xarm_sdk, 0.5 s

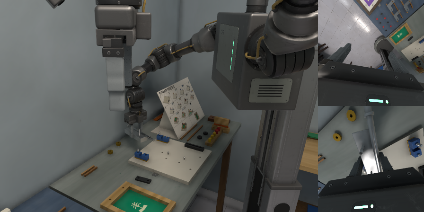R 465 -310 106, 0 0 -100, -76 -64 0, 46. L 428 477 587, 0 0 -100, 0 -100 0, 110. Base. Camera 381 856 703, -3 -93 -36, -100 2 2
right.set_servo_cartesian([464.6, -310.5, 105.8, -180.0, -0.2, -49.9])
right.set_gripper_position(353)
left.set_servo_cartesian([428.2, 476.7, 586.6, 180.0, 0.0, 0.0])
left.set_gripper_position(850)
base.move(0.0, 0.0, 0.0)

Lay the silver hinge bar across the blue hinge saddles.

right.set_servo_cartesian([419.6, -301.7, 102.8, -180.2, 0.0, 1.8])
right.set_gripper_position(276)
left.set_servo_cartesian([427.5, 477.1, 586.6, 180.0, 0.0, 0.0])
base.move(0.1, 0.0, 0.0)
